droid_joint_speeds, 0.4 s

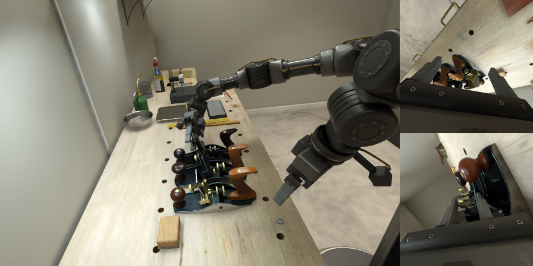R joints 73 36 -78 43 -52 59 -45, 686 -254 78, 18 94 -28, -32 -22 -92, 37. L joints 120 31 -105 129 -58 5 136, 457 113 182, 21 -31 -93, 82 57 0, 100. Torso joints 748. Camera 646 469 543, 0 -86 -51, -99 5 -9

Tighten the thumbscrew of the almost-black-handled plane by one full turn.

[0.21, -0.05, -0.32, 0.00, -0.06, -0.04, -0.05, 0.66, 0.00, 0.01, 0.00, 0.00, 0.00, 0.00, 0.00, 0.09, 0.001]
